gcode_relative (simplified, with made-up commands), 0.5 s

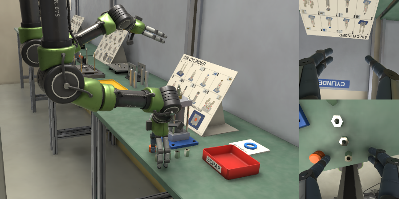R 429 -130 20, 0 0 -100, -17 -99 0, 94, tips 0 -56 145, 12 55 147, -12 55 147. L 617 278 373, 92 0 -40, 0 100 1, 80, tips 0 49 146, 12 -48 147, -12 -48 147. Base. Camera -93 -1102 569, 42 85 -30, 90 -43 4

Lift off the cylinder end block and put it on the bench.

T1 G91 G1 X0.3 Y-0.4 Z67.1 A0.0 B0.0 C0.0 S93.8
T1 M100 (thumb) 0.0 0.1 1.1
T2 G91 G1 X0.0 Y0.0 Z0.0 A0.0 B0.0 C0.0 S79.9
